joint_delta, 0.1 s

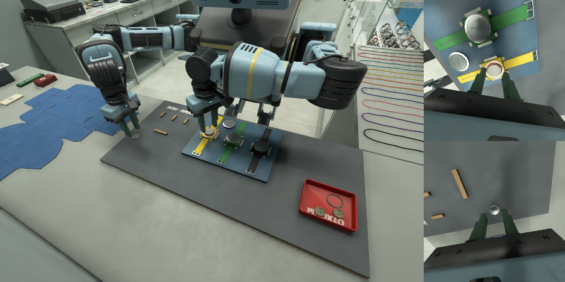R joints 135 43 -98 95 -80 90 -39, 551 -234 49, 0 1 -100, 100 0 0, 32. L joints 133 16 -89 103 -79 92 146, 444 13 66, 0 1 -100, 85 -52 -1, 35. Torso joints 324. Base. Camera 869 262 493, -61 -35 -71, -45 89 -5

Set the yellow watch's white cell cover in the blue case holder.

L498501498502497497501500 B500500500
